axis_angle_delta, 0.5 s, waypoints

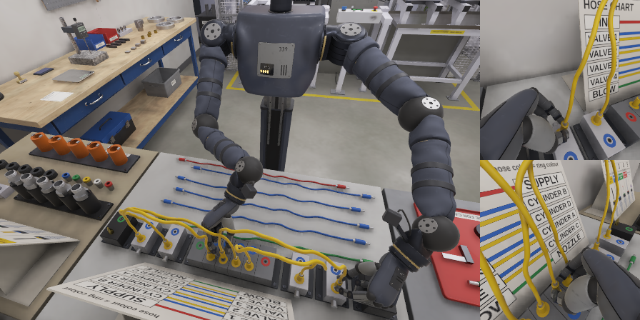R 701 -40 90, 53 26 -80, 42 -91 -2, 1, tips 14 35 124, 16 58 125, 7 45 63, -10 43 56, -22 42 51. L 712 254 89, -10 -63 -77, -99 9 6, 1, tips 13 -35 124, 16 -58 126, 7 -45 62, -10 -43 55, -22 -42 50. Base. Camera 940 94 674, -69 -20 -70, -24 97 -4

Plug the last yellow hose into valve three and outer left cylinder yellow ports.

right position: 0.2 0.0 -0.1; rotation: -0.19 -0.85 -0.50 0.4; gripper: 0.0; thumb: 0.2 1.2 -0.3; index: 0.2 -1.1 -0.4; middle: 0.0 0.0 0.0; ring: 0.0 0.0 0.0; little: 0.0 0.0 0.0
left position: 0.2 0.1 0.0; rotation: 0.69 -0.60 0.40 0.1; gripper: 0.0; thumb: 0.2 -1.2 -0.4; index: 0.2 1.3 -0.4; middle: 0.0 0.0 0.1; ring: 0.0 0.0 0.0; little: 0.0 0.0 0.0
base: 0.0 0.0 0.0
